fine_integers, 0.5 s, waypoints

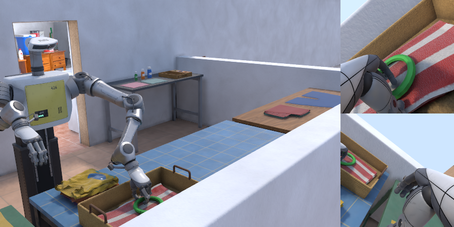R 542 -259 262, 17 0 -98, 98 0 17, 69, tips 12 9 134, 25 93 135, 7 94 135, -12 94 131. L 784 65 26, 4 0 -100, -100 0 -4, 22, tips 15 -24 122, 17 -78 123, 7 -47 78, -11 -43 70. Base. Camera 1817 -759 810, -68 68 -28, 71 70 -3
54179,-25856,26212,21277,21324,1874,6875,1169,853,13401,2491,9330,13549,668,9366,13535,-1169,9391,13127,78413,6500,2601,-22004,22034,-455,2193,1540,-2422,12174,1729,-7756,12330,708,-4715,7807,-1081,-4290,7024,0,0,0

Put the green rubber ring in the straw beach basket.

54208,-25780,26221,21301,21313,1805,6878,1142,913,13393,2489,9291,13548,665,9383,13537,-1165,9349,13128,78413,6500,4001,-21961,21956,-675,2369,1513,-2284,12171,1724,-7848,12326,708,-4691,8051,-1082,-4371,7080,8,-35,-2
